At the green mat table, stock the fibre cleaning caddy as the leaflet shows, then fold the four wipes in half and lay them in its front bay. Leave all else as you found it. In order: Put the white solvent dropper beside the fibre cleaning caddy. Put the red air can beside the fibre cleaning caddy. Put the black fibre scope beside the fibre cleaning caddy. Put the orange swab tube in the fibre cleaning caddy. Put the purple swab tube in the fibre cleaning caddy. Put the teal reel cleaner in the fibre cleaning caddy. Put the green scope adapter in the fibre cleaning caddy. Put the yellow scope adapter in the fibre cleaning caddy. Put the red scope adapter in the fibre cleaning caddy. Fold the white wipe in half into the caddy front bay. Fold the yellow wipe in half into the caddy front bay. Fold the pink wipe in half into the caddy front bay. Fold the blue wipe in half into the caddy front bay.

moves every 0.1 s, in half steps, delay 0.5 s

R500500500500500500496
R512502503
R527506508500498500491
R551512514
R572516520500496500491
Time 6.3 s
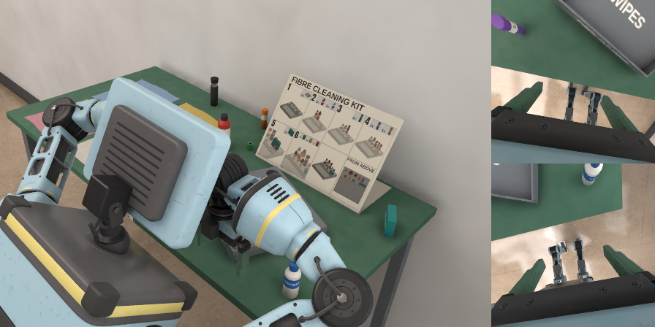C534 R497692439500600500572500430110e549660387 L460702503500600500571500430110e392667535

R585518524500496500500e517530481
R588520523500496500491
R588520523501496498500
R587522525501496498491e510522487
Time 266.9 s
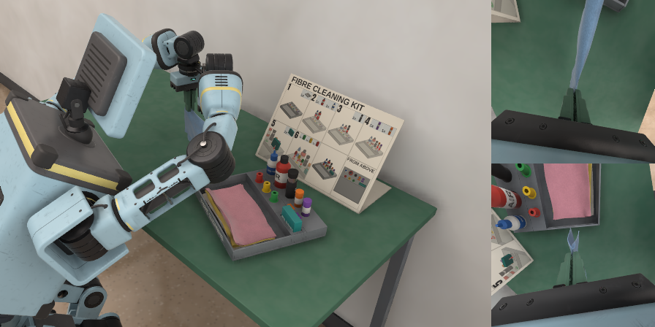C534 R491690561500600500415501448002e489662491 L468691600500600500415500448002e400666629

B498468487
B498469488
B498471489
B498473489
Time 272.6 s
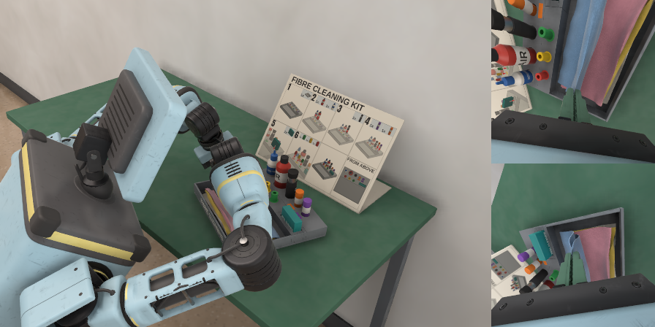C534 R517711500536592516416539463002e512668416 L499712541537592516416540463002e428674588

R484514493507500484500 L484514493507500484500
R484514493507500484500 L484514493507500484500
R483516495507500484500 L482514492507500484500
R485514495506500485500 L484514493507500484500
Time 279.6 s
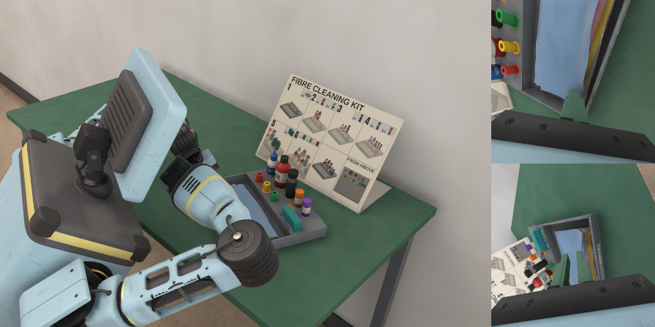C534 R502711493557579525428562469014e510662413 L487724538539591517417542464000e422679592

L499494502
L501488503
L509484504
L518486508
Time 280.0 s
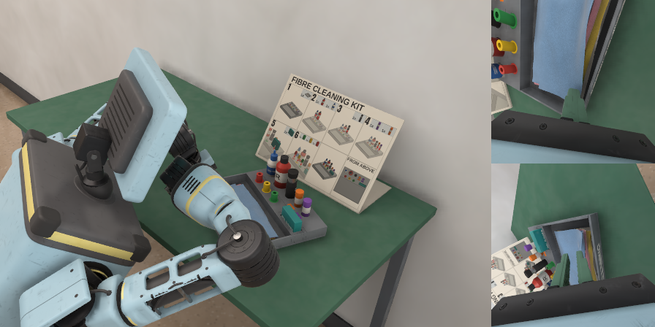C534 R502711493557579525428562468014e510662413 L486724537539591517417542464000e422679592

L524494510
L527502512
L527508512
L526510511
L518516508
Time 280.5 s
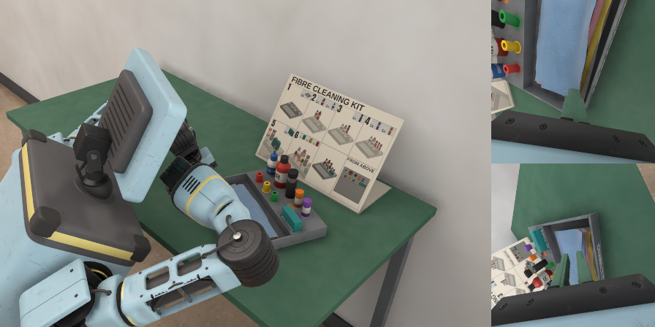C534 R502711493557579525428562468014e510662413 L487722538539591517417542464000e422679592

L511520505
L505518502
L504512502
hold
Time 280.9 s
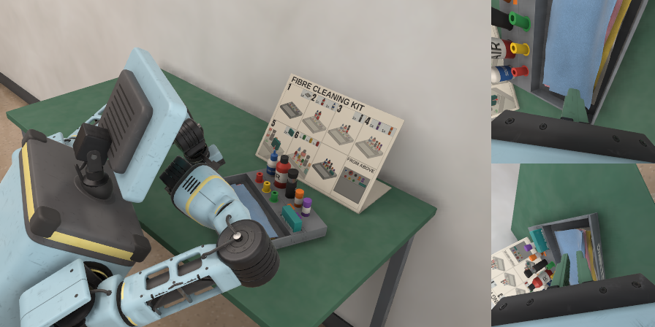C534 R502711493557579525428562469014e510662413 L492722540539591517417542464000e424679592

hold
hold
L498500499
L497500497
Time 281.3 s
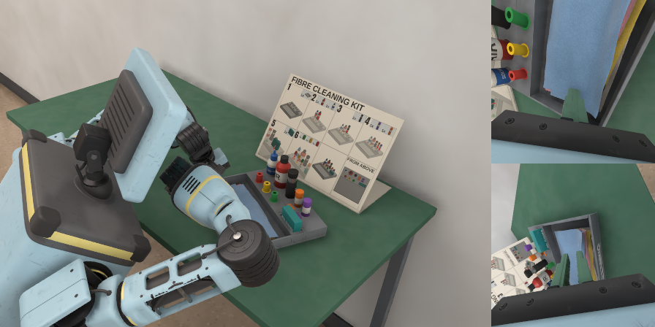C534 R502711494557579525428562468014e510662413 L495726541539591517417542464000e425682592

L497500497
L495500498e499492497
L493500497
R500500500 L491500496
L491500496
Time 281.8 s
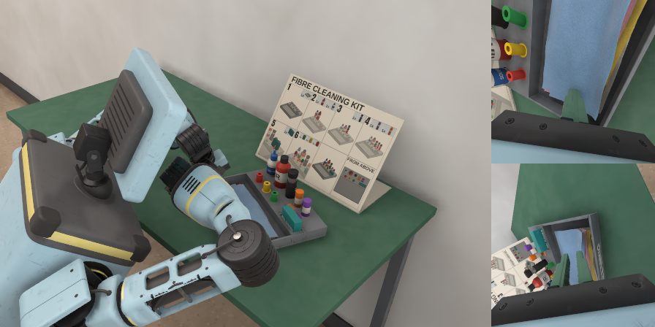C534 R502711493557579525428562468014e510662413 L495727541539591517417542464000e425682592

L493500497
L493500497
L493500497
L495500498
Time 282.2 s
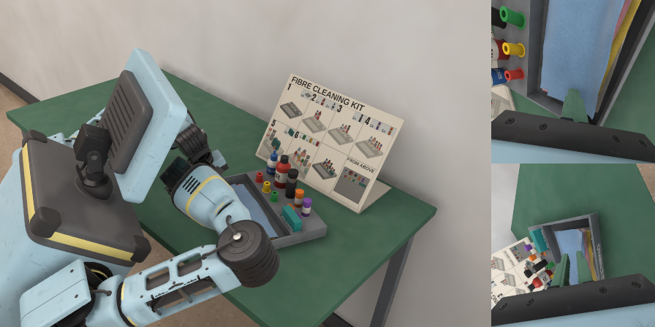C534 R502711493557579525428562468014e510662413 L494727541539591517417542464000e424681592

L496500498
hold
L498500499
hold
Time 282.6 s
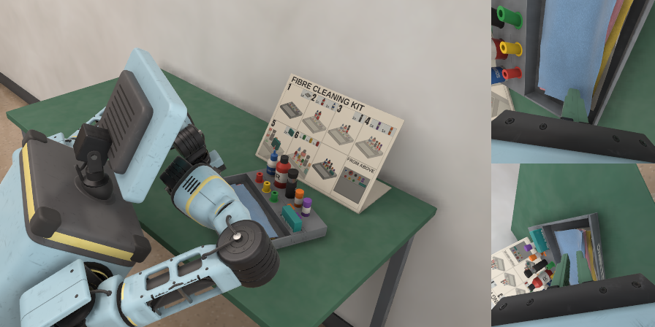C534 R502711493557579525428562469014e510662413 L492727540539591517417542464000e424681592

hold
hold
hold
L498502499
L496502498
